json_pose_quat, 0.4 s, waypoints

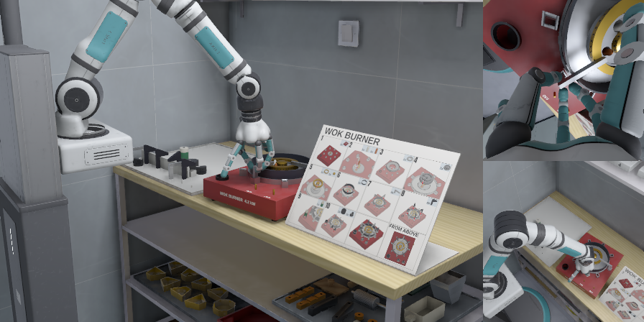R 517 -196 125, 14 5 -99, 31 -95 0, 19, tips 0 -18 146, 108 -35 133, 10 14 146, -10 14 147, -108 -35 133. Base. Camera -443 -1584 626, 53 80 -28, 84 -55 -1
{"arm": {"position": [0.517, -0.196, 0.125], "rotation": [0.013, -0.985, -0.157, -0.072], "gripper": 0.019, "thumb": [0.000, -0.018, 0.146], "index": [0.108, -0.035, 0.133], "middle": [0.010, 0.014, 0.146], "ring": [-0.010, 0.014, 0.147], "little": [-0.108, -0.035, 0.133]}, "base": [0.000, 0.000, 0.000]}

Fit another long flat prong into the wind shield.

{"arm": {"position": [0.517, -0.196, 0.137], "thumb": [0.000, -0.017, 0.146], "index": [0.112, -0.037, 0.129], "little": [-0.113, -0.037, 0.129]}}
